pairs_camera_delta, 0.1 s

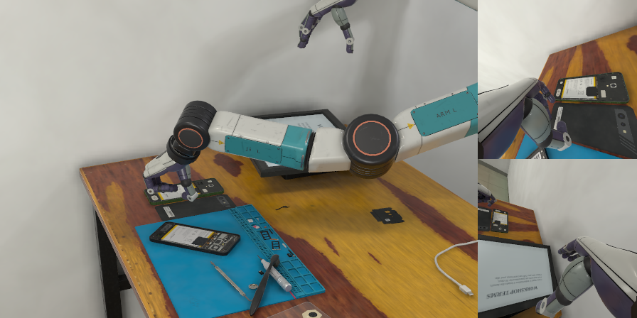R 196 -259 1682, 3 92 39, -91 -14 38, 93, tips 15 -10 122, 21 103 119, 4 105 123, -13 105 119, -28 101 98. L -132 78 1526, 13 86 49, 83 18 -53, 22, tips 16 -19 106, 16 -76 105, 7 -36 86, -9 -31 78, -18 -32 70. Camera 692, -2 -92 -39

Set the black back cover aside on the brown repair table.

R: position x=+0 y=+0 z=+0 | L: position x=+0 y=+1 z=+0 rotation rx=+0.0 ry=-0.2 rz=+0.1 grip=+2 thumb thumb_x=+0 thumb_y=+1 thumb_z=+0 index index_x=+0 index_y=-1 index_z=+0 middle middle_x=+0 middle_y=+0 middle_z=+0 ring ring_x=+0 ring_y=+0 ring_z=+0 little little_x=+1 little_y=+0 little_z=+0
